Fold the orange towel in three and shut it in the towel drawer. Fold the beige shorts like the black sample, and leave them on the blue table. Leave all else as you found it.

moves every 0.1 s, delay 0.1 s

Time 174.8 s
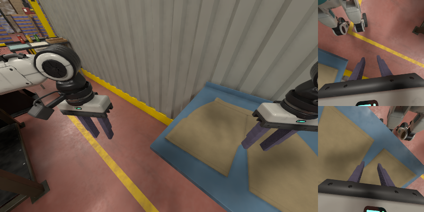C541 R579585298500600500401500511050e629539247 L445585309500600500401500511045e376530282 E506541

R500500499 B505500419
B505499418
B505499417
B505500417
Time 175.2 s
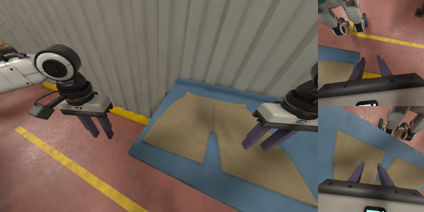C541 R579585298500600500401500511050e629538246 L445585310500600500401500511045e376530282 E506541

B505500417
L500500500 B505500417
B505499418
B505499420
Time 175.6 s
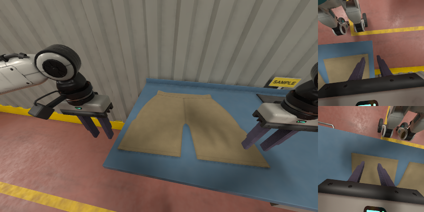C541 R579585298500600500401500511050e629538246 L445585310500600500401500511045e376530282 E506541

B505500422
B505500424
B504500426
B504500430
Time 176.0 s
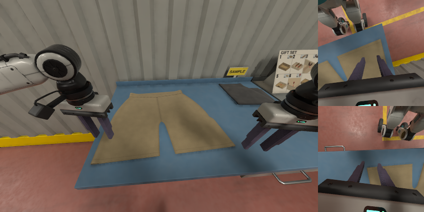C541 R579585298500600500401500511050e629538246 L445585310500600500401500511045e376530282 E506541

B504500434
B504499438
R500500501 B504499443
B503500448
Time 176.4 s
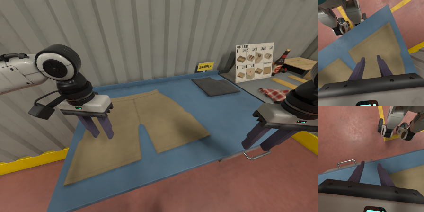C541 R579585298500600500401500511050e629538246 L445585310500600500401500511045e377530282 E506541

B503500453
L499500499 B502500458
B502500463
B502500469
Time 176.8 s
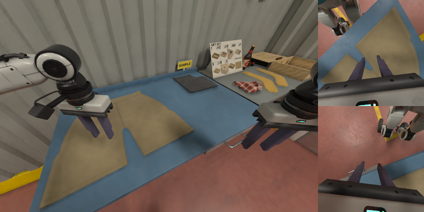C541 R579585298500600500401500511050e629539246 L445585309500600500401500511045e376530282 E506541

R499500500 L499500500 B502500476
B501500483
R499500501 B500500489
B500500495
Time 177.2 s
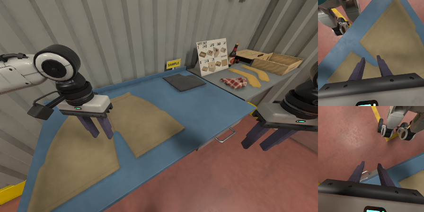C541 R578585298500600500401500511050e629539247 L445585309500600500401500511045e376530281 E506541

hold
hold
R500502500 L500502500
R500507500e500507500 L500507500e500507500
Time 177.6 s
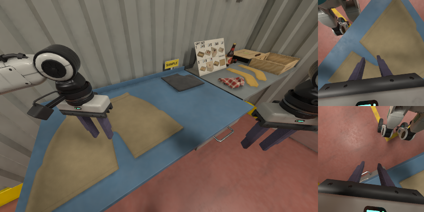C541 R578585298500600500401500511050e629539247 L445585309500600500401500511045e376530281 E506541

R500514500e500515500 L500514500e500515500
R500518500e500519500 L500518500e500519500
R500515500e500516500 L500515500e500516500
R500507500e501508499 L500507500
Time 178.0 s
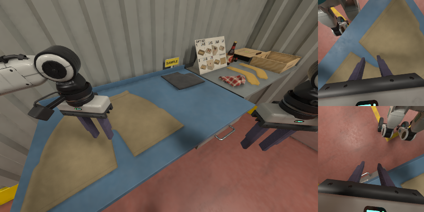C541 R578585298500600500401500511050e629539247 L445585309500600500401500511045e376530281 E506541

hold
hold
hold
hold
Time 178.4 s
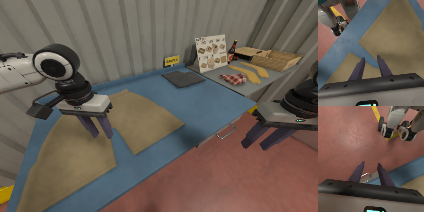C541 R578585299500600500401500511050e629538247 L445584309500600500401500511045e376530281 E506541

E505501
E525506
E552513
E569517
E565516
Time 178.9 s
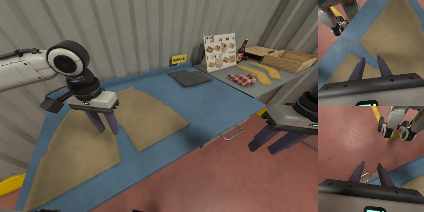C543 R584584291500600500402500520050e630538235 L452584314500600500402500520045e381529292 E511543

E542510
hold
hold
hold
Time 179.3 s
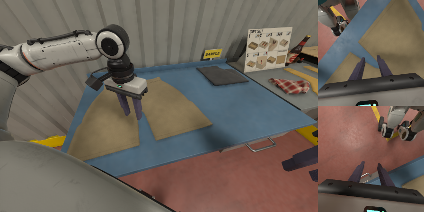C546 R595583271500600500409500541050e627537207 L471583322500600500409500541045e397528317 E524546

hold
hold
hold
R496500506500498500505 L503500509502498500515
R491499512500496500500 L507499518504497500500
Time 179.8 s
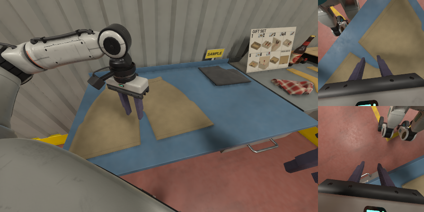C546 R595583271500600500409500542050e627537206 L472583323500600500409500541045e398528318 E524546

R488499516500495501500 L510499523504496500500
R487499518500495501500 L510499526505495501500
R485499520500494501500e497497523 L511499528506494501500
R484499522500493501500e496493524 L512499531507493500500
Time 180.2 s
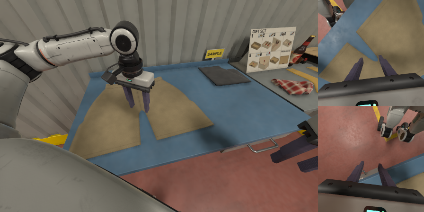C546 R590583278499600500406499534055e626538214 L476583334499600507406496535060e403528320 E524546

R483499523501493501500e494495526 L513500534508493500500
R482499524501492501500e493493527 L514500535508494500500
R482500526500492501500e492491527 L515499537508493500500
R481500527500492501500e489494528 L514499539509492500500
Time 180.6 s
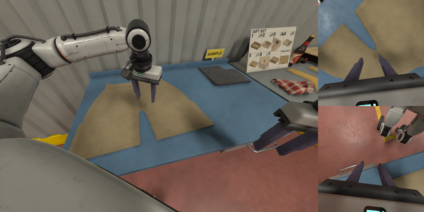C546 R582582288498600500403498523055e624535226 L482582349497598518403493524060e410527324 E524546

R480501528501492501500e487497530 L514500540509492500500
R480501528501491501500 L515501540509493500500
R480501528501491501500 L516501541509492500500
R480502528501491501500 L515501541509492500500e527497506
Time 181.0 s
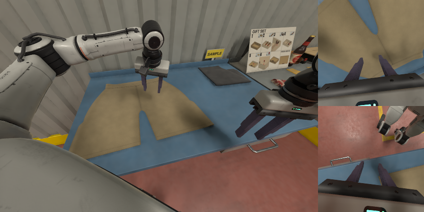C546 R573583301496600499401496510055e618533239 L489583366494595529401490511060e419527327 E524546

R481503528501491501500 L515502541510492500500e527497505
R481503528501492502500 L515503540510492500500
R481505528500492502500 L514505539509493500500
R482506527500492501500 L513506539509493501500
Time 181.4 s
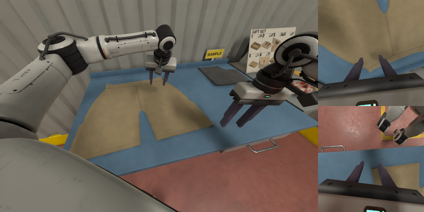C546 R565585313494600499400494497055e610533251 L495584384489591540401489497060e432527329 E524546

R483507526501492501500 L512507537509493500500
R484509525501492501500 L512508535509493500500
R485510523501493501500 L511509533508493500500
R487511521501493501500 L510511531507494500500
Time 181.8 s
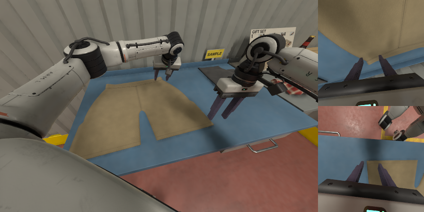C546 R557588325493600497401492485055e601534261 L501587400483585549402489485060e445530330 E524546

R490513518501494500500 L509512527507495500500
R492515515501494500500 L507513524507495500500
R494515512501495501500 L505512521506496500500
R496513509501496501500 L504512516505497500500
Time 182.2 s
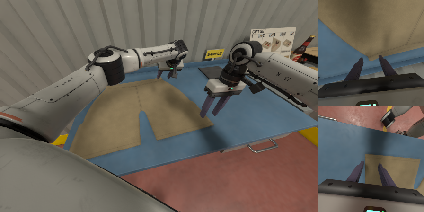C546 R553594332492600497404491475055e593536267 L504592412478581555404490475060e459534327 E524546

R498507505 L503507509503498500500
R499502502 L501503503
hold
hold
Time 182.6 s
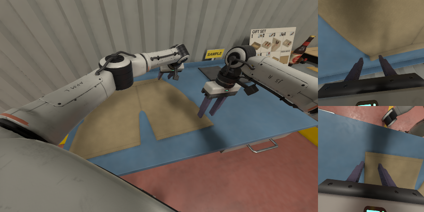C546 R552597334491600498404491473055e591538269 L505595415476579557404491472060e466537325 E524546

R503508500 L502508503
R505515501 L504515505
R504516501 L504516504
R501512501 L501512501
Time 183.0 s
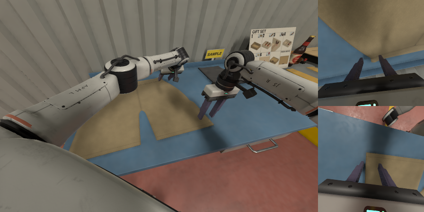C546 R554601334491600497404491473055e591539268 L505599416476579557404491472060e469539324 E524546

R499508500 L500508500
R499505500 L500506500
R500503500 L500504500
R500502500 L500502500
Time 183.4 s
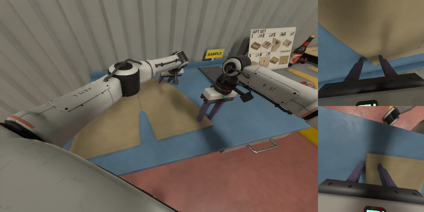C546 R554604334491600498404491473055e591541268 L506603417476579557404491472060e471541323 E524546

R500502500 L500502500
hold
hold
R500502500500500499495 L500502500501500498495
R500502500500500497500 L500503500501500497500
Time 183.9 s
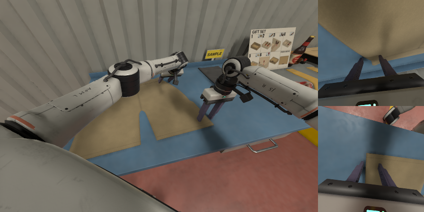C546 R554604334492600498404492473055e591541268 L506603417477578558404492472060e471541323 E524546

R499502500500500498495 L499502500
R498502499 L498502500
R498501499500499500495 L497501500500500500495
R498501499 L496501500
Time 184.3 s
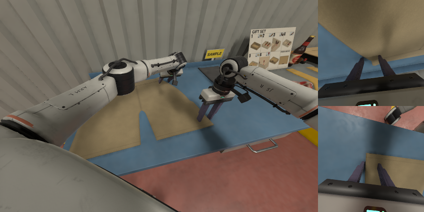C546 R553605334495600498404494473045e591541269 L505603417479578558404495473050e467541325 E524546

R498501499500500500495 L497501500500500500495
R499501500
R500501500500500501495 L499501500500500500495
hold
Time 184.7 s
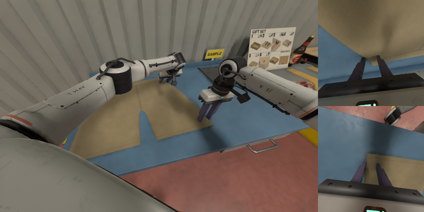C546 R553605334495600499404494472035e591541269 L505603416479578559404495473040e465541326 E524546

R500501500500500500495 L500501500499500500495
hold
R500501500500500500497 L501501500500500500496
hold
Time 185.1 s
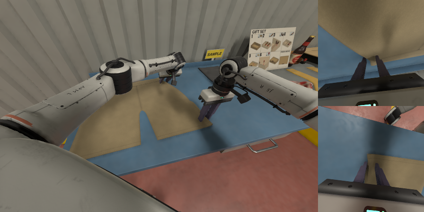C546 R553605334494600499404494472028e591541268 L504603416479579558404495473032e465541326 E524546

hold
R500501500499500500494 L500501501500500500494
R500502500 L499502501e501497501
R500502501500500499494 L500502500500500500494
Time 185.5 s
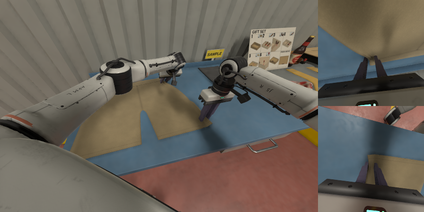C546 R552605334494600498404494472022e591541269 L505603416479579558404495473026e465541326 E524546

hold
R501502500500500500497 L500502501500500500495
hold
hold
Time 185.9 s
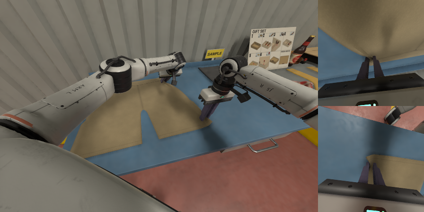C546 R552604334494600498404494472014e591541269 L504602416479578559404494472016e465540326 E524546

hold
R500502500500500499493 L500502500499500499492
R500502500500500499493 L500502500499500499492
R501502500499500500495 L499502501
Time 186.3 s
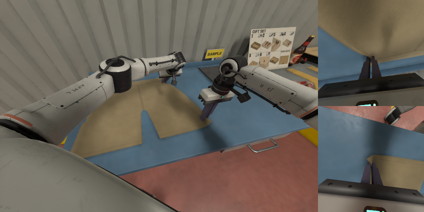C546 R552604334494600499404494472006e591541269 L504602416479579558404495472007e465540326 E524546

L499502501500500500500
R501503500
hold
hold
R501498500 L499499500
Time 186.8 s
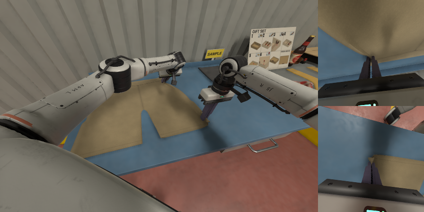C546 R552604334494600498404494472003e591541269 L504602416479579558404495473006e464540326 E524546

R500493500 L499495500
R499487499 L498490501501500499495
R498482499501500500500 L498486500
R496478499 L496484499501500499500
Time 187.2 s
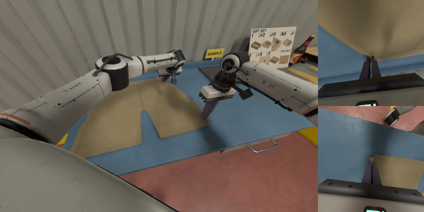C546 R552600334494600498404494472003e591539269 L504599416480578559404496473005e462538326 E524546

R495475498 L495482499501500498500
R491473497 L492480499
R489473497 L492481498501500498500
R493483498 L495488498
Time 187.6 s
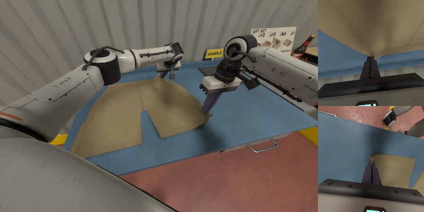C546 R549589333494600499404494472003e590534269 L501591415482578560404498473003e456534328 E524546

hold
hold
hold
hold
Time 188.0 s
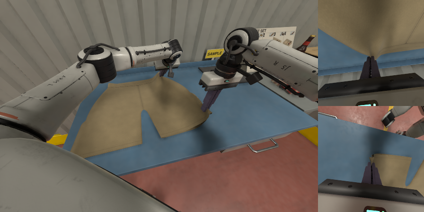C546 R547586333494600499404494472003e589532270 L500589415482578560404499473003e453533329 E524546

hold
R492487498 L494491499501500499500
R483474495501500500500 L488481497501500497500
R477467494 L483477496502500496500
R476469493 L482479495502499496500e468487500
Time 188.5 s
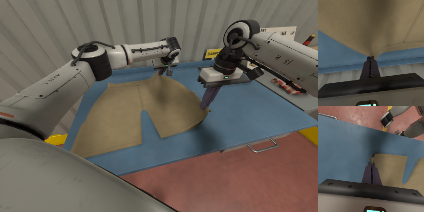C546 R544580332494600500404494472003e588529270 L498585414484577561404501473003e447531329 E524546

R475471493501501501500 L482479495502499496500
R474472493503501502500e493482501 L481480495502500496500
R474473493503500503500e494478499 L481481495502500495500
R474473493502500504500e493481499 L482481495502500495500
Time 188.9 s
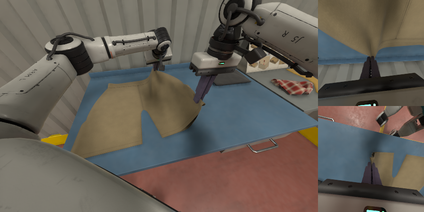C546 R533567329493600503404494473003e584522272 L490577412488576564404508473003e434527329 E524546

R474473492502500505500 L482480495502500496500
R474474492502500504500 L481481495502500496500
R473474493502501504500 L480481494502499496500
R472474493502501504500 L479482494501499496500
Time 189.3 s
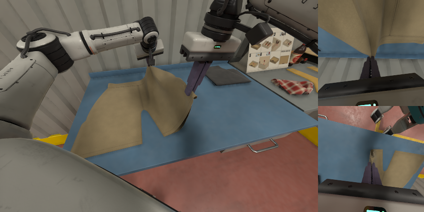C546 R521555325487599506404490472003e580514272 L482568410494574566405516473003e421524327 E524546

R473475493502500504500 L478484494501500496500
R473478492502500504500 L478486494502500496500
R471480492502500504500 L478489494502500496500
R470482492503500504500 L478490494502500496500
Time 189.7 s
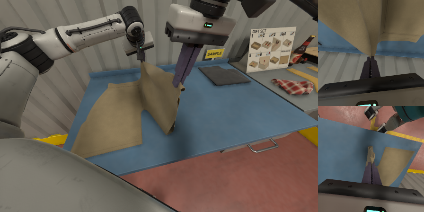C546 R509545322482598509405485473003e575509272 L472561407498573568406523473003e409524323 E524546

R472486493502501504500 L479493494502499497500
R476490493501501503500 L481497495501499498500
R479493494501500503500 L484499496501500498500
R481495495502500503500 L486500496501500497500
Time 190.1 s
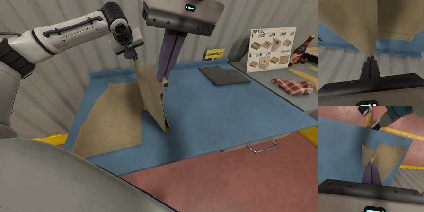C546 R497538319477597512405481473003e569506273 L463557404501571570408528473003e400525318 E524546

R484497495 L489500497
R489498497 L493501498500500499500
R495499499500500501500 L496501499
hold
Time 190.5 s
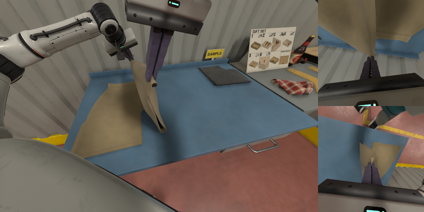C546 R490537317475596514406480473003e565504273 L458558403503571571409531474003e394526315 E524546

R500500500
hold
hold
L501500501
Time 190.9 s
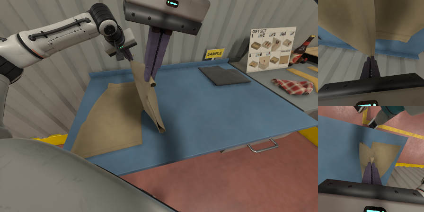C546 R490537317474596514406479473003e565505273 L458558403503571571409531474003e394526315 E524546

R502500500500501500500 L503500501e502496501 B500500501
B500500503
L502499500500501500500 B500500505
R502500500 L503500500 B500500506
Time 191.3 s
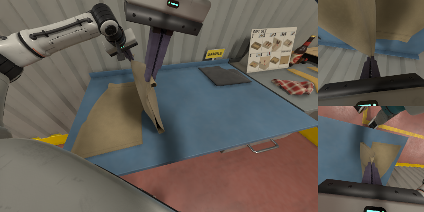C546 R490537317475596514406479474003e566505273 L458558403503571571408531474003e394525315 E524546

R503500500500501500500 L506500501 B500500507
R505499499 L508500501500501500500 B500500509
R505499499500502500500 L509500502 B500500510
R506500500 L511500502501502499500 B500500512
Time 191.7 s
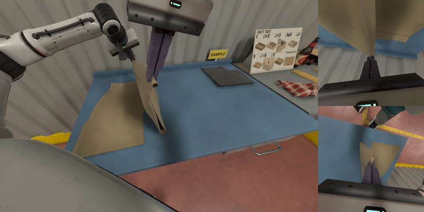C546 R491537317475596514406479474003e567505273 L461558403504571570408530475003e396525316 E524546

R507500500500502500500 L513500502501503499500 B500500513
R508500500500502500500 L515500502500503500500 B500500514
R509500499500503500500 L517499502500502500500 B500500515
R510500499500503500500 L519499502500502500500 B500500517
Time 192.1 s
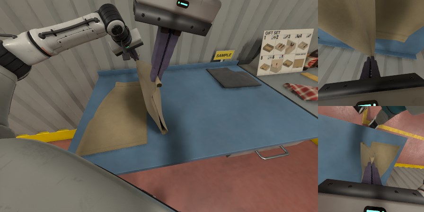C546 R494537317475596515405479477003e570505272 L466558404507571570407531478003e399525318 E524546

R510500499500503500500 L520500502500503500500 B500500518
R511500499500503500500 L521500502500504500500 B500500518
R512500499500503500500 L523500501501504500500 B500500519
R514499498500504500500 L525499501501504499500e514495506 B500500520
